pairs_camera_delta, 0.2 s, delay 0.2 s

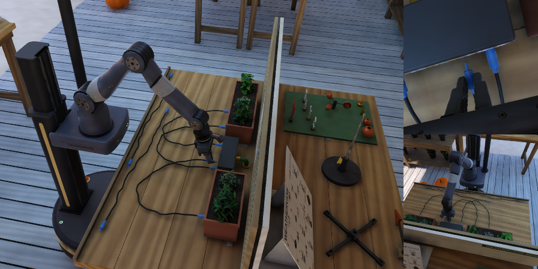R 37 109 1638, 22 76 62, -19 65 -73, 12. Base. Camera 1222, 3 -74 -67

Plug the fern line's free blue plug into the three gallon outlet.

position x=+16 y=+4 z=-4 rotation rx=-0.2 ry=+0.3 rz=-0.3 grip=-12 | base forward=+0 left=+0 turn_left=+0.0
